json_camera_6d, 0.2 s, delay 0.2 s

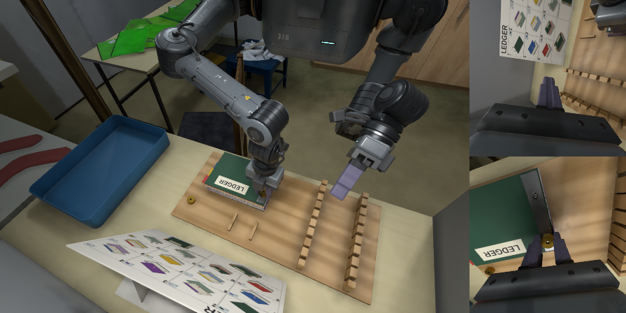R 89 108 727, 7 63 77, 87 34 -36, 25. L 217 74 495, -49 85 19, 34 -1 94, 0. Base. Camera 704, -7 -63 -77
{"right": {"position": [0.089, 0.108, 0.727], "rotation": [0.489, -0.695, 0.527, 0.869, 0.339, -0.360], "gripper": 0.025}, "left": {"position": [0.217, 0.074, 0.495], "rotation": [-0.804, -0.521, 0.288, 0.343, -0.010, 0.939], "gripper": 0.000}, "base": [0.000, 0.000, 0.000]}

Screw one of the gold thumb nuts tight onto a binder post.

{"right": {"position": [0.089, 0.109, 0.728], "rotation": [0.458, -0.706, 0.540, 0.886, 0.314, -0.340], "gripper": 0.040}, "left": {"position": [0.217, 0.074, 0.495], "rotation": [-0.804, -0.521, 0.288, 0.343, -0.010, 0.939], "gripper": 0.000}, "base": [0.000, 0.000, 0.000]}
